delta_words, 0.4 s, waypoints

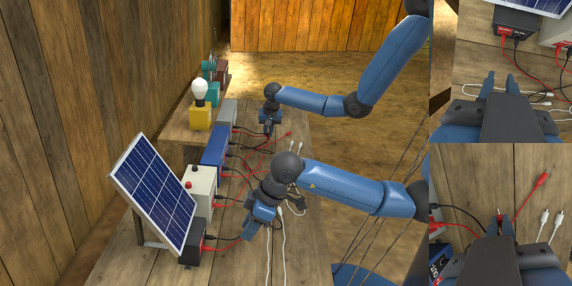R 231 722 1288, 1 97 24, 100 0 -6, 12. L 83 645 632, -34 94 6, 17 0 99, 28. Base. Camera 769, 0 51 86, 100 1 0

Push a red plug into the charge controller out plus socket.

R left 11 up 39 near 11 ccw 25 close 12 L right 0 B500500500
